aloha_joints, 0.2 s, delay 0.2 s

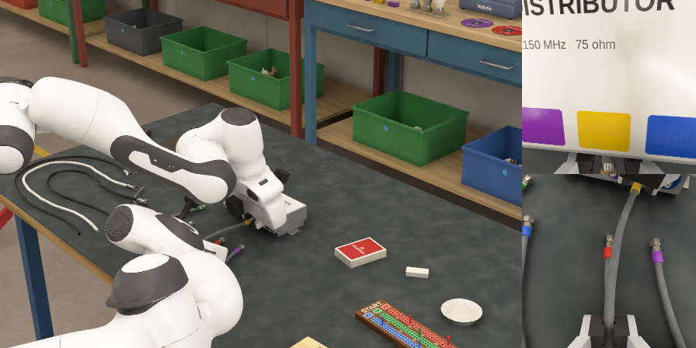R joints 162 -82 -105 98 -138 47 -103, 656 125 37, 69 40 -60, 50 -87 0, 6. L joints 31 53 -22 70 6 52 25, 818 175 36, 17 17 -97, 20 -97 -13, 22. Camera 48 -1336 968, 42 80 -44, 88 -48 -3
[0.533, 0.929, -0.381, 1.229, 0.109, 0.908, 0.444, 0.27, 2.825, -1.436, -1.840, 1.703, -2.407, 0.812, -1.805, 0.08]

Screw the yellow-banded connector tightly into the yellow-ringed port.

[0.269, 0.790, -0.066, 1.469, 0.465, 0.590, 0.121, 0.27, 2.827, -1.438, -1.841, 1.698, -2.410, 0.810, -1.805, 0.04]
